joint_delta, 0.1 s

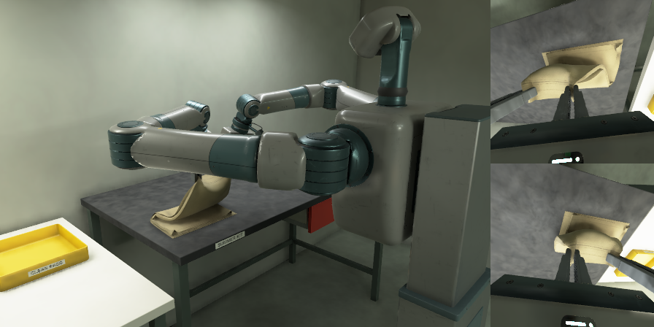R joints 100 23 -98 97 -97 68 -107, 689 -14 1022, 33 21 -92, -9 98 19, 9. L joints 92 34 -87 102 78 -75 68, 690 105 1022, 34 -20 -92, 5 98 -20, 8. Torso joints 704. Base. Camera -380 863 1432, 71 -65 -27, -68 -73 -2

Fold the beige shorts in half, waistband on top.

R499499500496502499495496 L499499500496501500497499 B495500500
